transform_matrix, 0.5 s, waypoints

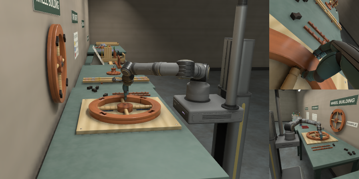R 469 -87 44, 0 -1 -100, -12 -99 1, 38, tips 14 12 104, 18 63 105, 4 63 105. Base. Camera 610 1320 463, -13 -96 -26, -99 13 1
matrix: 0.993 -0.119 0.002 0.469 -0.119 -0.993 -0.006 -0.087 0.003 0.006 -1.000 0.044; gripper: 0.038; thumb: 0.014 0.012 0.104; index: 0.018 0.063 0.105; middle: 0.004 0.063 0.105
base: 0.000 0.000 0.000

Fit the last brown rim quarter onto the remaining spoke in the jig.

matrix: 0.993 -0.118 0.001 0.470 -0.118 -0.993 -0.004 -0.085 0.001 0.004 -1.000 0.043; gripper: 0.024; thumb: 0.016 0.044 0.095; index: 0.017 0.042 0.099; middle: 0.003 0.052 0.102
